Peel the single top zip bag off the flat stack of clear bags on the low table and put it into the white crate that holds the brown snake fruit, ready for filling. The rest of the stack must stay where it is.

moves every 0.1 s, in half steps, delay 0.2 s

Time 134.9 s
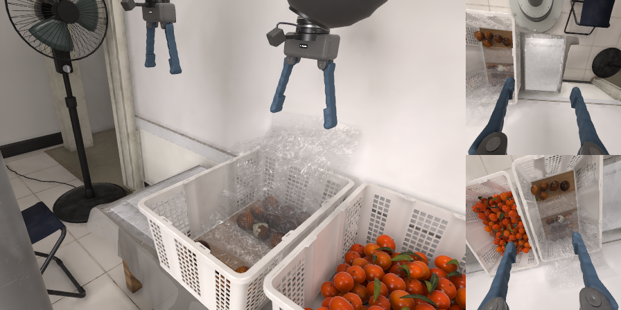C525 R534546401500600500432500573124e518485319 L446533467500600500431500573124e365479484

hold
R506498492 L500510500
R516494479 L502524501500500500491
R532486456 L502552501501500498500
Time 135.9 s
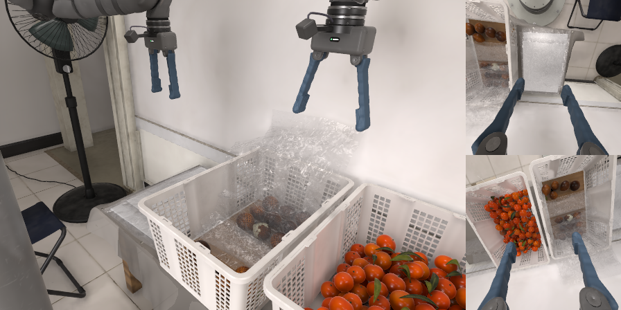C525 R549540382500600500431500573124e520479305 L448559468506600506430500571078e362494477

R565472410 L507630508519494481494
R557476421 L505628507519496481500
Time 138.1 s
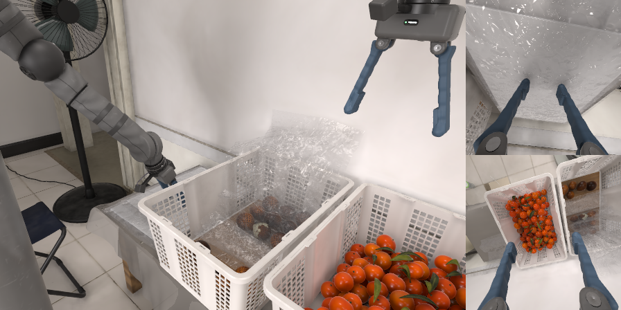C525 R562534363500600500432500573124e519471292 L451646471527591531425500566062e380524436

L496508498500500500460
L496508498500500500490
L496508498500500500490
L496508498500500500490
L496508498500500500490
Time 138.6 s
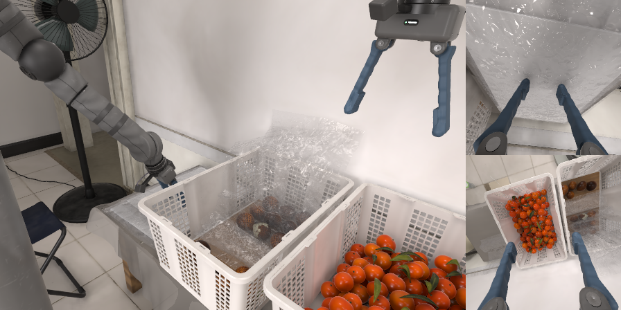C525 R562534363500600500432500573124e519471292 L451646471527591531425500566060e380524436

L496506498500500500490
L494506499500500500490
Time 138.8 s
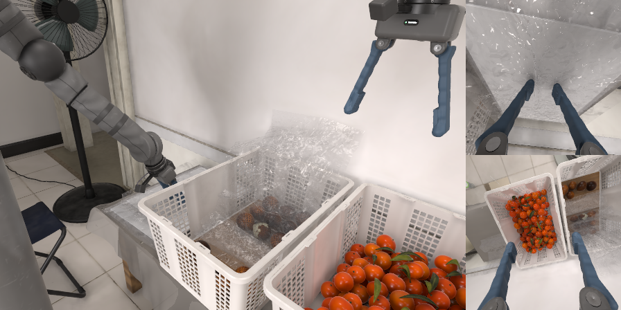C525 R562534363500600500432500573124e519471292 L451647471527591531425500566027e381524435

L493508501500500500490
R500500500 L494508499500500500490
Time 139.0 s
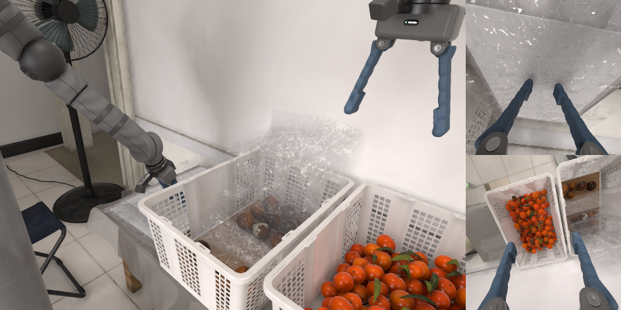C525 R562534363500600500432500573124e519471292 L451646471527591531425500566050e381524436

L498504499500500500490
L496504498500498500490
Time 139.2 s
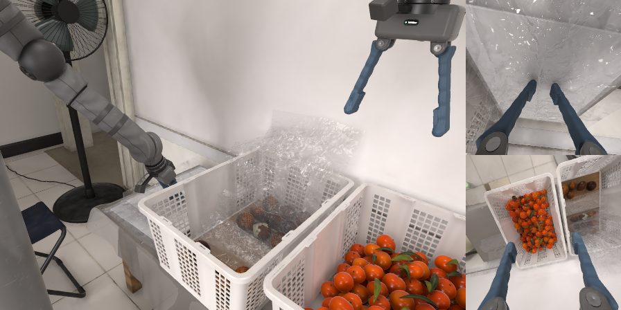C525 R562534363500600500432500573124e519471292 L451647471527591531425500566019e380524435

L496506500500498500490
L498504499500500500495
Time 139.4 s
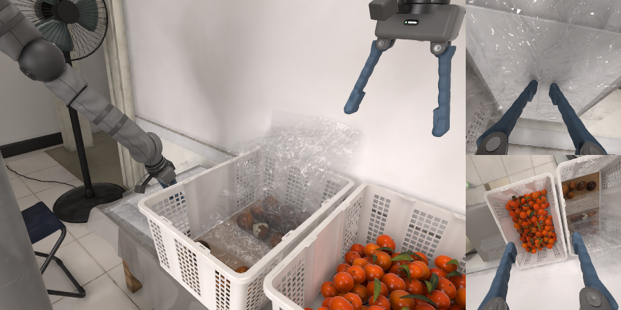C525 R562534363500600500432500573124e519471292 L451647471527591531425500566017e380524435

L498504499500500500495
L498504499500500500495
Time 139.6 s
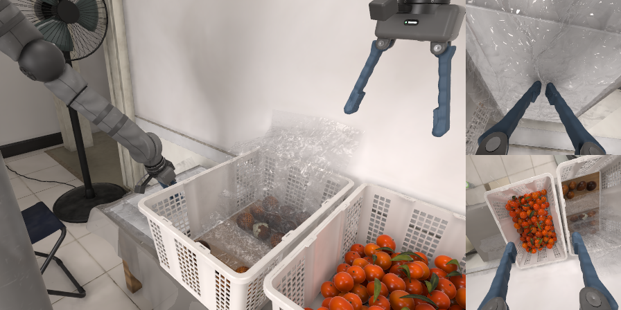C525 R562534363500600500432500573124e519471292 L451647471527591531425500566010e381524435

hold
hold
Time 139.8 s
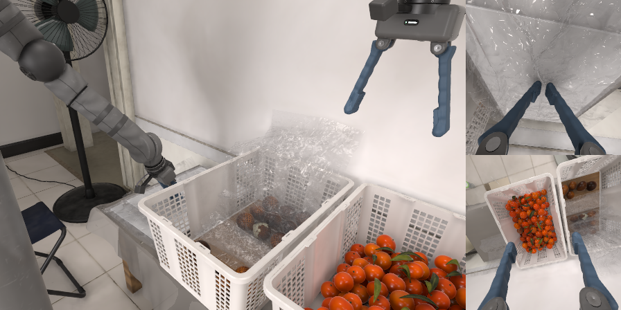C525 R562534363500600500432500573124e519471292 L451647471527591531425500566010e381524435

hold
hold
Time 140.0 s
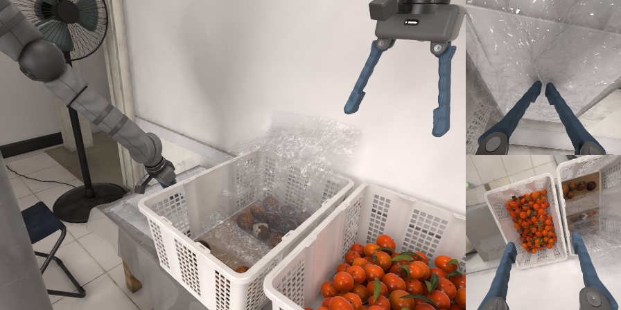C525 R562534363500600500432500573124e519471292 L451647471527591531425500566002e381524435

hold
hold
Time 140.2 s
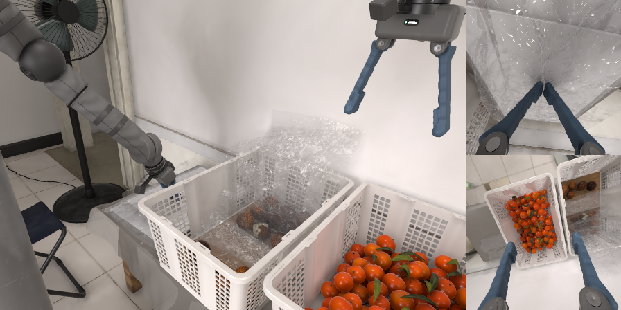C525 R562534363500600500432500573124e519471292 L451647471527591531425500566002e381524435

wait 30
L498494499
L498484499
L499466502
L500448500
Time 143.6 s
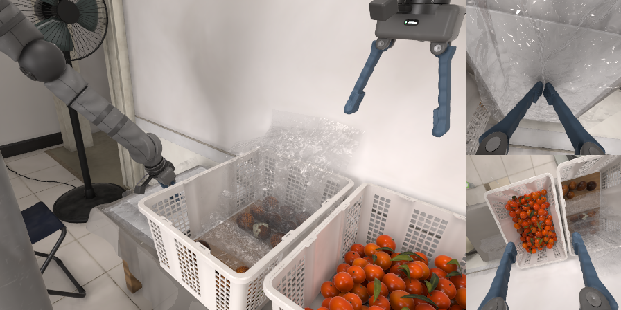C525 R562534363500600500432500573124e519471292 L450647471527591531425500566002e379525436

L499424502
L498402499e423484570
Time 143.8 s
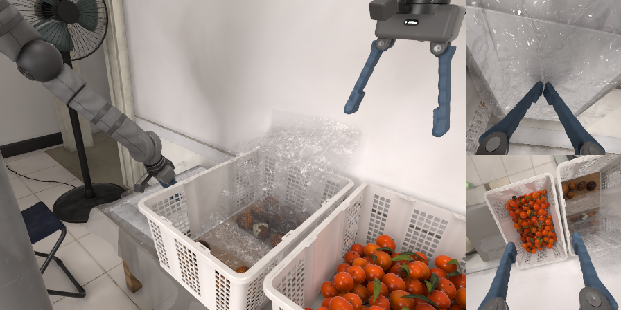C525 R562534363500600500432500573124e519471292 L450644471527591531425500566002e374525440

L498382499
L496374498
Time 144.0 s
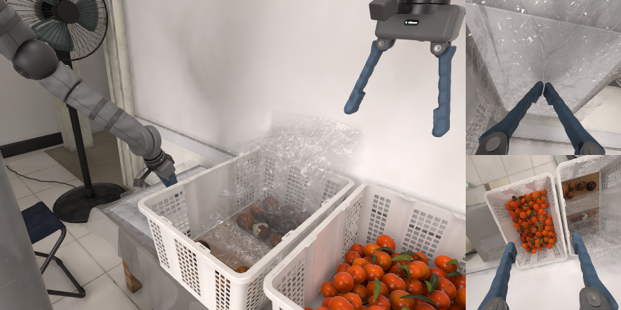C525 R562534363500600500432500573124e519471292 L450637471527591531425500566002e367524446

L494372495
L492370494e447472549
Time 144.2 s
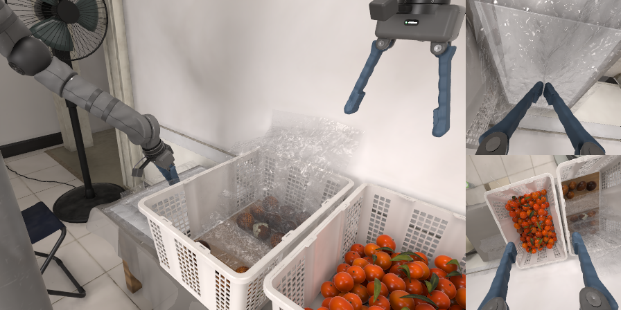C525 R562534363500600500432500573124e519471292 L450627471527591531425500566002e360522452

L489370490
L488370489
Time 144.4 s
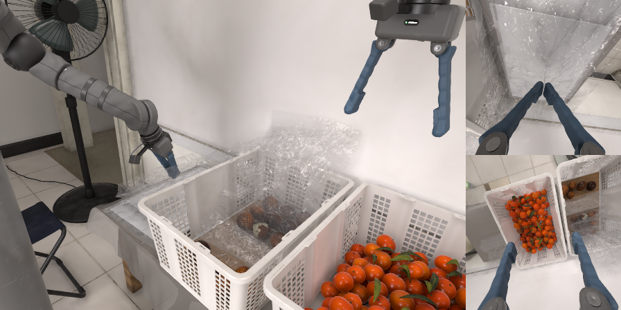C525 R562534363500600500432500573124e519471292 L449616470527591531425500566002e355520456

L485374485499500502500
L482374484e472472533
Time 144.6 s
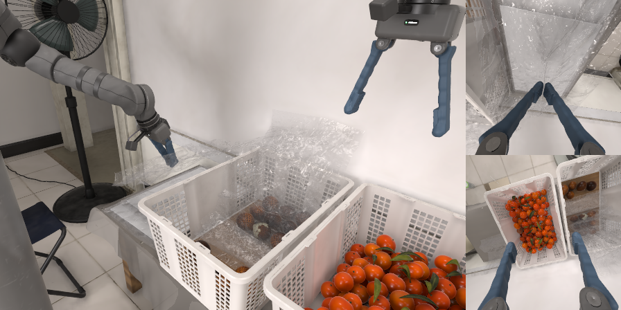C525 R562534363500600500432500573124e519471292 L449604469527591531425500566002e351518460

L479376480e476472533
L477374479e480470530
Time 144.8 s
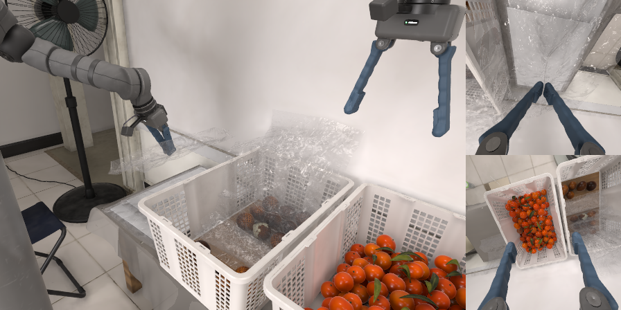C525 R562534363500600500432500573124e519471292 L447593468527591531425500566002e348516462

L476376476e483472527
L475376475
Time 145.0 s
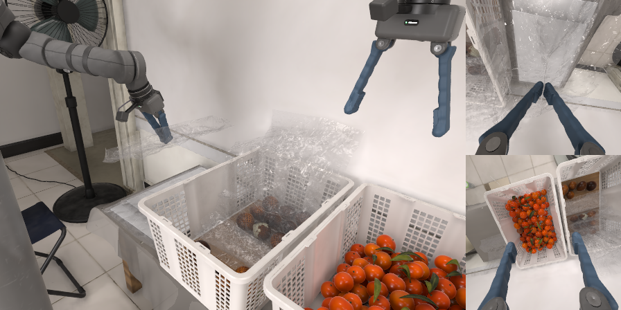C525 R562534363500600500432500573124e519471292 L445580466527591531425500566002e346513465

L475380475
L476386476
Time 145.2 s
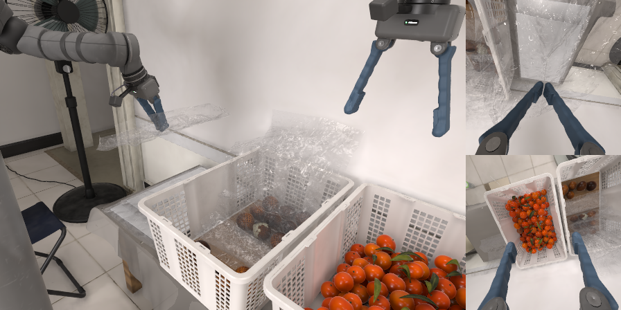C525 R562534363500600500432500573124e519471292 L443572464527591531425500566002e344511467

L481404481
L484428487
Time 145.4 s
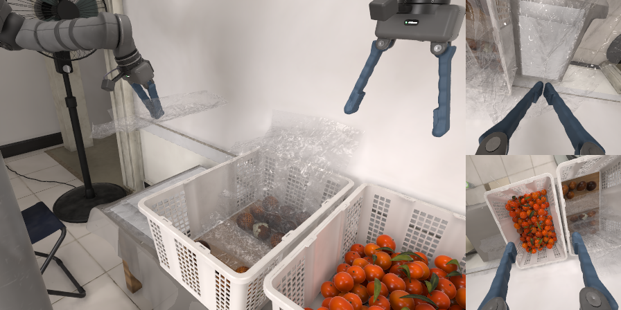C525 R562534363500600500432500573124e519471292 L441561462527591531425500566002e344509469

L491456491
L496478495
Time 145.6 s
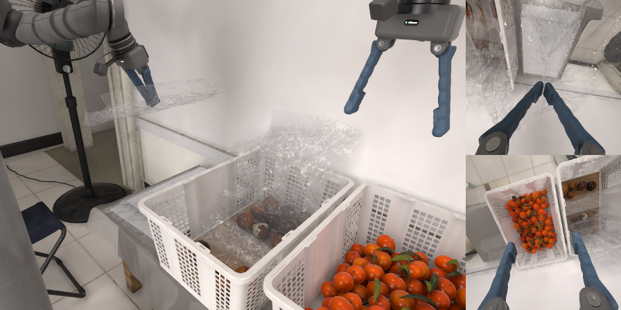C525 R562534363500600500432500573124e519471292 L439553461527591531425500566002e344507471

hold
hold
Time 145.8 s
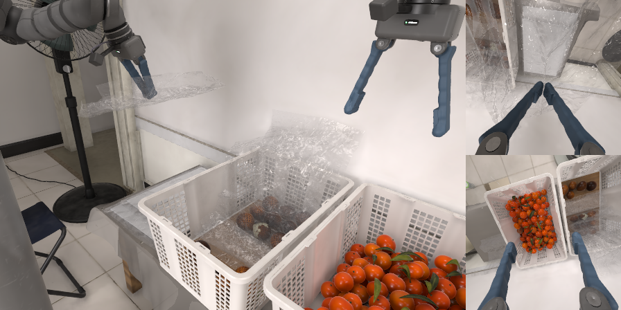C525 R562534363500600500432500573124e519471292 L438549460527591531425500566002e345506471

hold
hold
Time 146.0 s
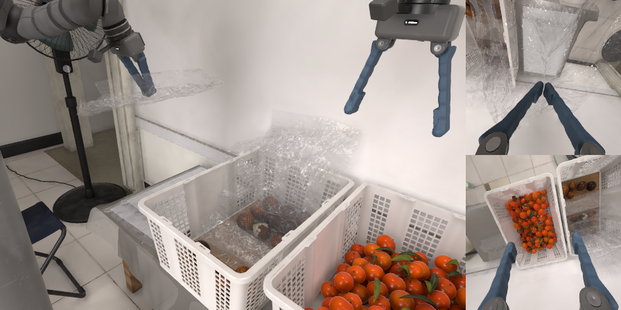C525 R562534363500600500432500573124e519471292 L438549460527591531425500566002e345506472

Le501492507
Le503476520
Le507458531
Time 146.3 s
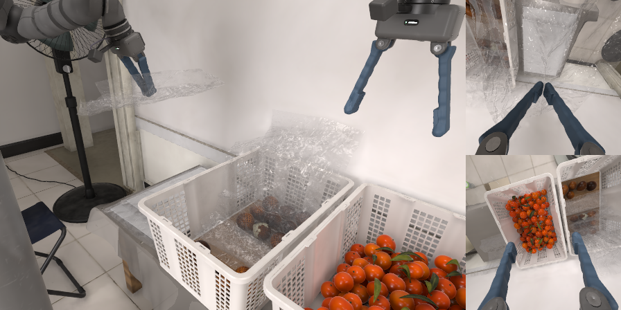C525 R562534363500600500432500573124e519471292 L438549460527591531425500566002e345505472

Le509446539
L500500500e511440540
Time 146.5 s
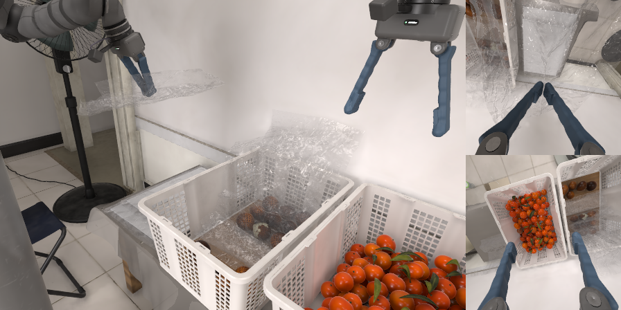C525 R562534363500600500432500573124e519471292 L438549460527591531425500566002e346502474

L500496500e511442535
L505480496498502499500e514454525
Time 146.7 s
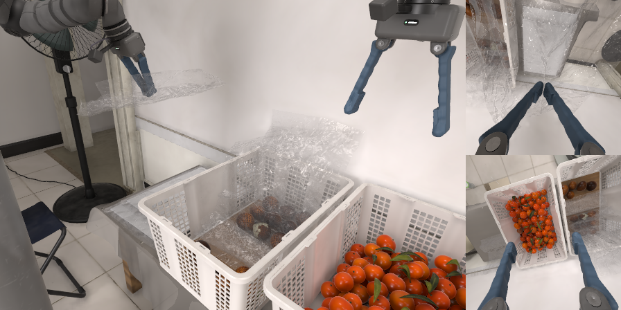C525 R562534363500600500432500573124e519471292 L438549460527591531425500566002e347497477

L511464488498508499500
L527454474500522500500
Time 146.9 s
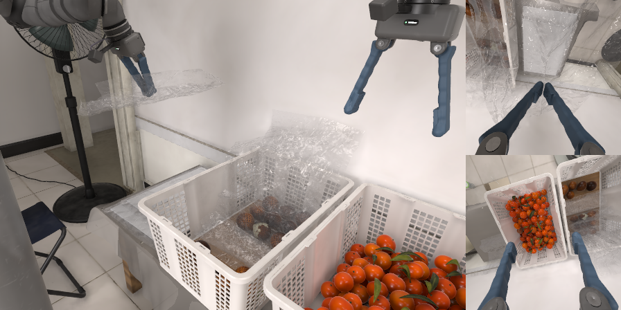C525 R562534363500600500432500573124e519471292 L438548459527591531425500566002e348493480

L543454457499534502500
L555464447499544502500
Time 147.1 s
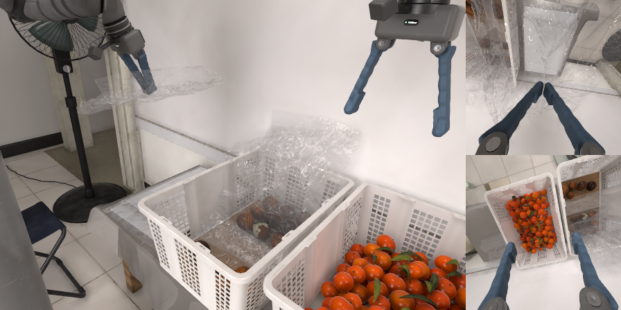C525 R562534363500600500432500573124e519471292 L439545458528591530426500568002e350491481

L557476442500546500500
L557488442500548500500
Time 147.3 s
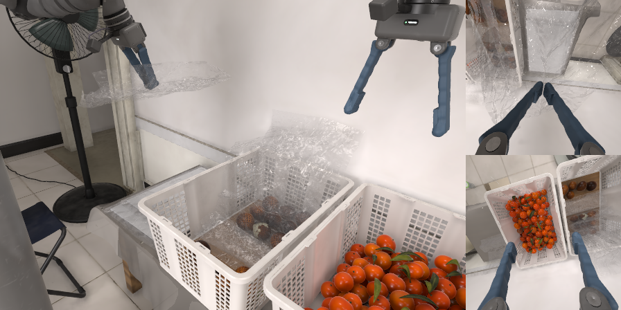C525 R562534363500600500432500573124e519471292 L443541455531591527434500575002e354489481

L558494440500548500500
L558498440500548500500
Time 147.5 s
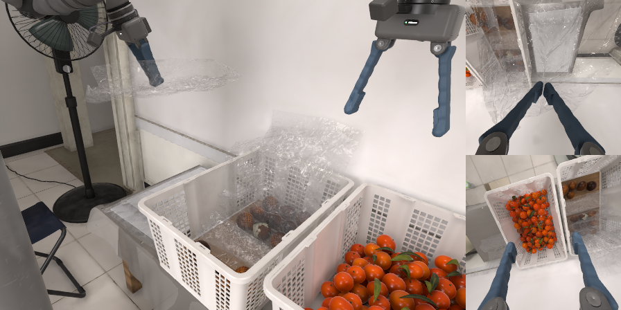C525 R562534363500600500432500573124e519471292 L448539450534591522446500584002e358490481

L558500440498548499500
L558500440498548499500
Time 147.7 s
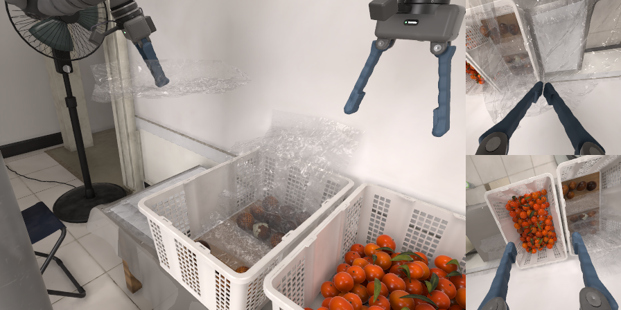C525 R562534363500600500432500573124e519471292 L455539443537592516462499592002e362490479

L558500440499550497500
L558502440499550497500
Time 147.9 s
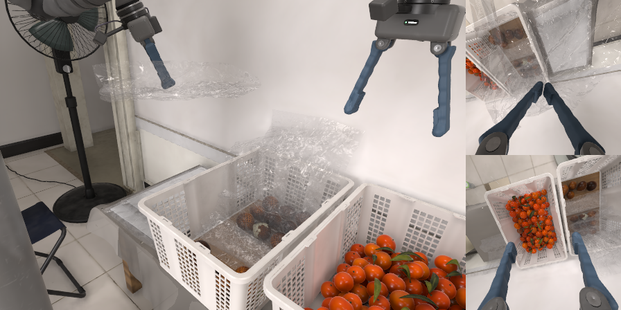C525 R562534363500600500432500573124e519471292 L460539438539592510475500597002e366491478

L557506439499548497500
L556512441500548500500
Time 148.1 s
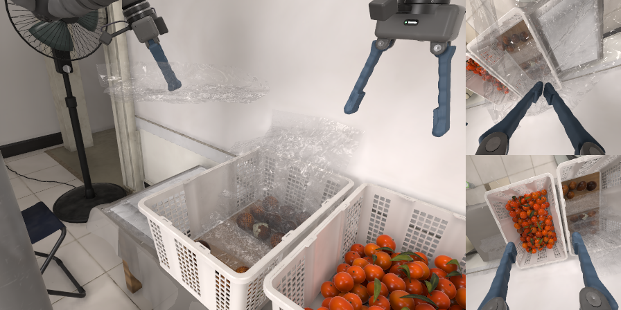C525 R562534363500600500432500573124e519471292 L464539434540592505487500599002e370492476

L556518441500548500500
L554524445500548500500
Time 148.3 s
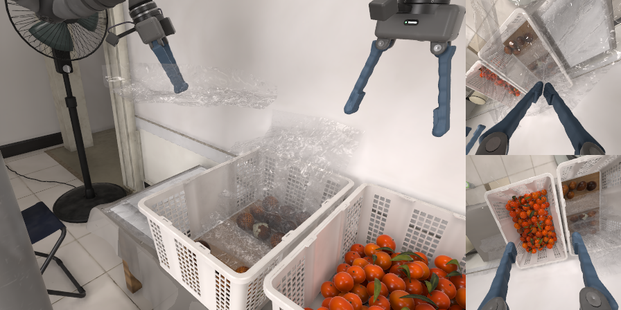C525 R562534363500600500432500573124e519471292 L469540429541591499501500600002e374492474

L550532447499548497500
L547542450499548497500
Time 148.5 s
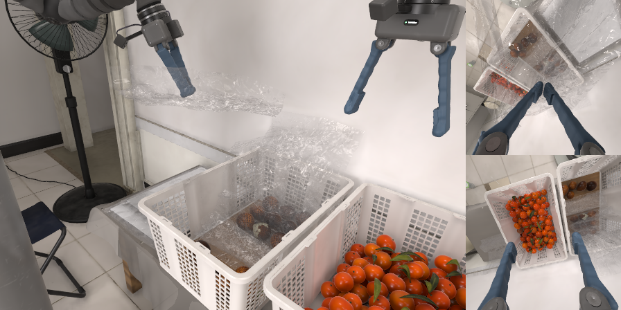C525 R562534363500600500432500573124e519471292 L473541424539592494515500599002e379493472

L540550453499550497500
L534560461500550500500
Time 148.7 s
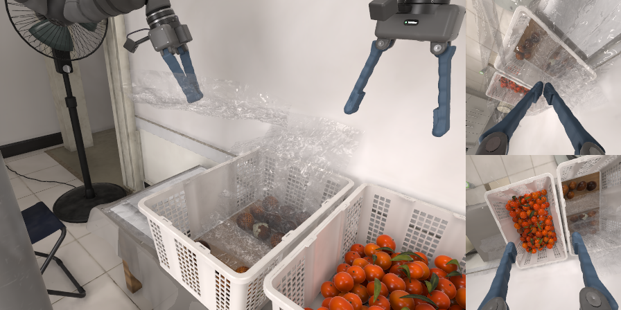C525 R562534363500600500432500573124e519471292 L479545419538591486533500594002e382495469

L527570469501548498500
L521584477503544499500
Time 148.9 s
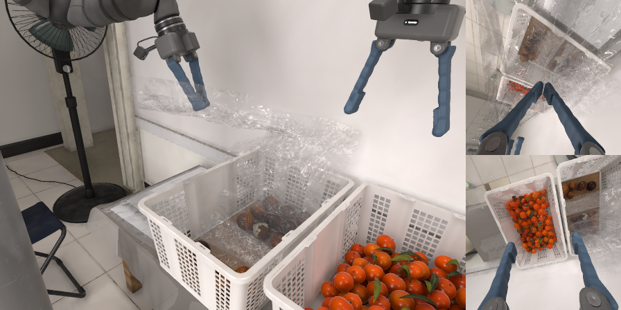C525 R562534363500600500432500573124e519471292 L481549416536591482543501590002e385497466

L514600482503538499500
L507618490509524500500
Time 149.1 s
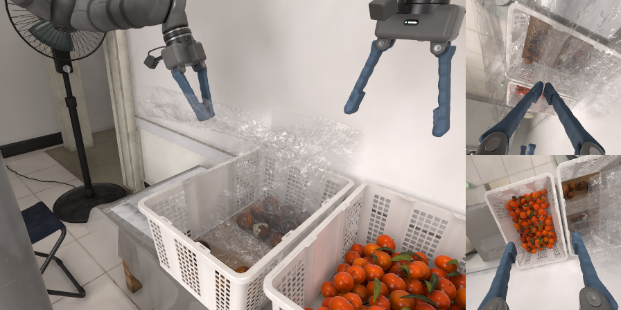C525 R562534363500600500432500573124e519471292 L484555413533591477556500583002e387499462

L502632496516510499500
L499638502523500499500
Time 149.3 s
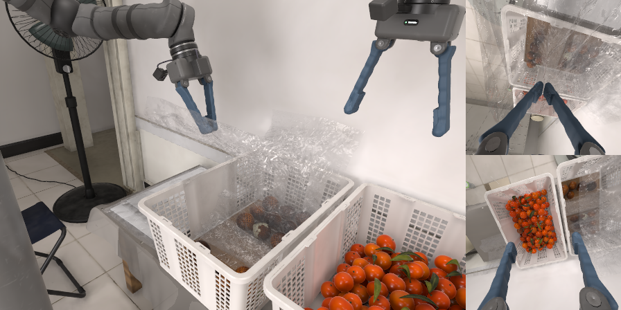C525 R562534363500600500432500573124e519471292 L485564412530592474565500576002e388503459

L498640504528496499500
L500640504530496500500
